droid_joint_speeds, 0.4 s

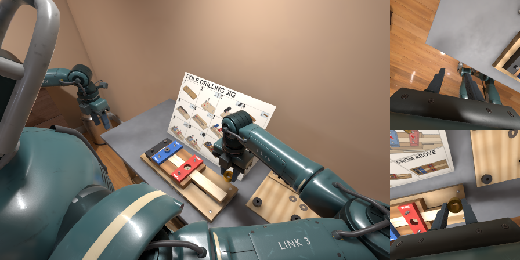R joints 85 58 -90 117 -94 88 -106, 400 -232 106, -1 0 -100, -25 -97 0, 32. L joints 99 73 -100 123 -88 88 -130, 364 305 142, -1 0 -100, 1 -100 0, 47. Torso joints 412. Base. Camera 35 -318 618, 65 37 -66, 48 -88 -2

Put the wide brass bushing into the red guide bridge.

[0.02, -0.65, 0.06, -0.04, 0.03, 0.11, 0.61, 1.00, 0.00, 0.00, 0.00, 0.00, 0.00, 0.00, 0.00, 0.58, 0.000, 0.000, 0.000, 0.000]
